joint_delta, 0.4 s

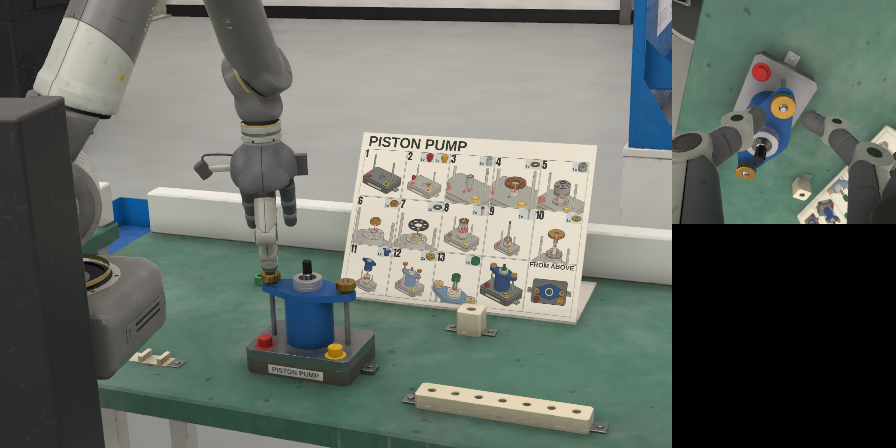R joints 62 22 48 127 -38 48 -25, 450 -137 176, 0 -1 -100, 96 27 0, 35, tips 0 -30 176, 30 124 158, 0 28 178, -30 124 158. Torso joints 842. Base. Camera -1073 -659 745, 92 25 -31, 25 -97 -4

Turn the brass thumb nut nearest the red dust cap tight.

R485515484506487478524501t500499500i500500500m500500500r500500500 B500500500
